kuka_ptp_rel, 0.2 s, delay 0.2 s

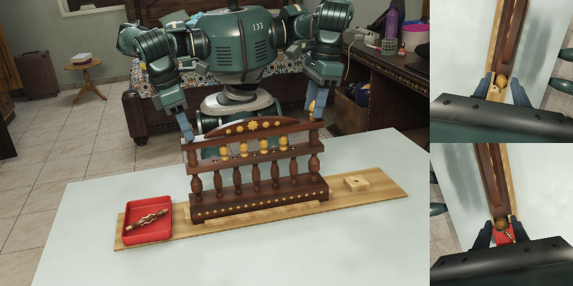R joints 112 24 -113 41 -54 92 -75, 617 -233 247, 1 22 -98, 100 1 1, 40. L joints 109 4 -109 33 -54 91 -62, 617 66 252, 0 -22 -98, -100 0 0, 42. Torso joints 338. Base. Camera 1441 -247 623, -89 8 -45, 14 98 -11

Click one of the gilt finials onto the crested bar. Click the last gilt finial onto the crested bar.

R: PTP_REL {A1 0.82, A2 -0.88, A3 0.36, A4 -2.44, A5 0.08, A6 2.16, A7 -0.84}
R: GRIP(41.5)
L: PTP_REL {A1 0.87, A2 -0.82, A3 0.40, A4 -2.81, A5 0.15, A6 2.33, A7 -1.17}
L: GRIP(42.4)
